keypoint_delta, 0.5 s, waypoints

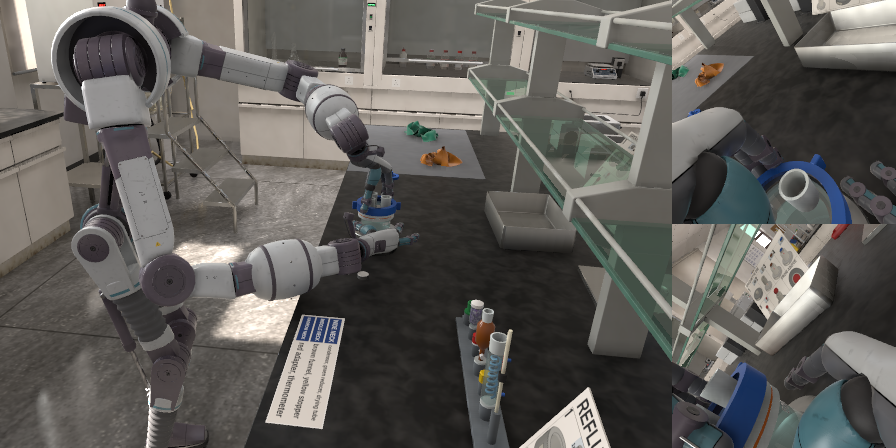R 142 633 1496, -6 10 99, 99 10 5, 119, tips 21 -10 153, 30 128 154, 6 176 138. L 139 562 1527, 4 100 -3, -58 0 -82, 115, tips 21 15 151, 29 -123 156, 6 -119 155. Base. Camera 1512, 1 39 92, 100 -3 0

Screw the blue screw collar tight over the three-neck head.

R500500500500500500500500500t500500501i500502500m500500500 L500514500509501512491501488t500491503i499502501m500506500 B500500500
